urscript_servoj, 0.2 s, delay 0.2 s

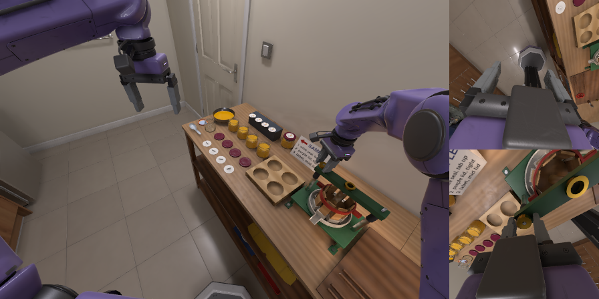R joints 138 -4 -16 85 35 -66 76, 563 -323 231, 0 0 -100, -98 -22 0, 37. L joints 152 34 48 82 -1 -122 75, 494 228 482, 0 0 -100, 0 -100 0, 94. Torso joints 810. Base. Camera 131 9 708, 70 8 -71, 11 -99 0
servoj([2.4163, -0.0677, -0.2844, 1.4899, 0.6040, -1.1465, 1.3242]) # right
rq_move(153) # right
servoj([2.6475, 0.5877, 0.8427, 1.4288, -0.0195, -2.1360, 1.3123]) # left
rq_move(0) # left
set_torso([0.810])
set_base([0.000, 0.000, 0.0000])

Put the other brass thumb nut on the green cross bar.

servoj([2.4331, -0.0687, -0.2883, 1.4895, 0.6074, -1.1681, 1.3380]) # right
rq_move(144) # right
set_base([0.000, 0.000, 0.0004])
